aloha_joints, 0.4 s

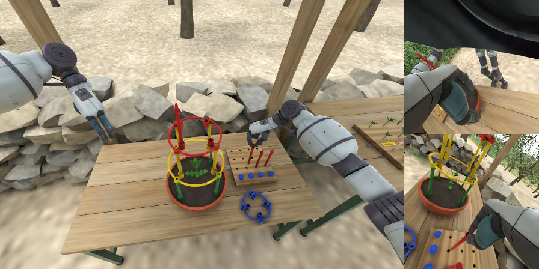R joints 52 39 -40 79 83 -75 -60, 715 -241 256, 0 0 -100, 20 98 0, 0, tips 21 46 153, 24 70 155, 9 54 83. L joints 91 69 -80 96 124 -96 -97, 546 393 482, -2 -1 -100, 60 80 -2, 56, tips 22 -19 153, 33 -96 154, 9 -96 154. Torso joints 548. Head 3 46. Camera 137 4 908, 70 4 -72, 5 -100 0
[1.582, 1.198, -1.404, 1.675, 2.159, -1.675, -1.701, 0.47, 0.022, -0.019, 0.153, 0.033, -0.096, 0.154, 0.009, -0.096, 0.154, 0.910, 0.683, -0.693, 1.385, 1.455, -1.305, -1.044, 0.00, 0.021, 0.046, 0.153, 0.024, 0.070, 0.155, 0.009, 0.054, 0.083, 0.548, 0.051, 0.800]

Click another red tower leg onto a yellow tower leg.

[1.583, 1.198, -1.404, 1.675, 2.158, -1.675, -1.701, 0.47, 0.022, -0.020, 0.153, 0.033, -0.096, 0.155, 0.009, -0.096, 0.154, 0.995, 0.689, -0.677, 1.512, 1.459, -1.401, -0.875, 0.00, 0.022, 0.054, 0.151, 0.025, 0.063, 0.152, 0.009, 0.055, 0.079, 0.548, 0.051, 0.801]
